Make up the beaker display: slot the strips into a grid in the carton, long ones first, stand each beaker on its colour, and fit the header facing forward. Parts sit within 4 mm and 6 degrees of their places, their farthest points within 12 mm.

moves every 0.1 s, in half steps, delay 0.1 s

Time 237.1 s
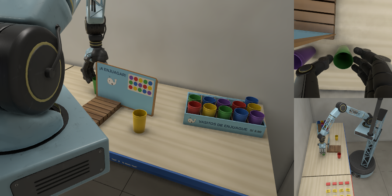C529 R439625521500600501407500537053t500460676i530537678m500537678r470537678e461476440

Rt500507499i500498500m500497500r500497500
R500492500t500508498i500496499m500495499
R500474497t500508498i500496499m500494499r500496499
R503450497500502500500t500507499i500496500m500493499r500497500
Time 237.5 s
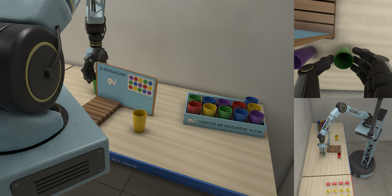C529 R439624521500600501407500537051t500464675i530535678m500538678r470535678e461474439

R510426497500506500500m500492499
R527410496500508500500i500498500r500498500
R549408491498510501500m500490498
R572418487498512501500t500506499i500498499r500498499
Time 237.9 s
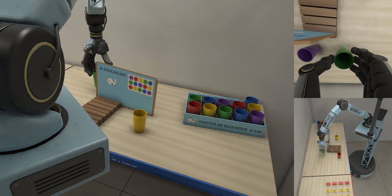C529 R442609520501600501409500541050t500465675i530532678m500538679r470532678e464464432

R590434483498514501500
R600450480500512500500
R606464478499512498500
R609474478499510498500e543480473
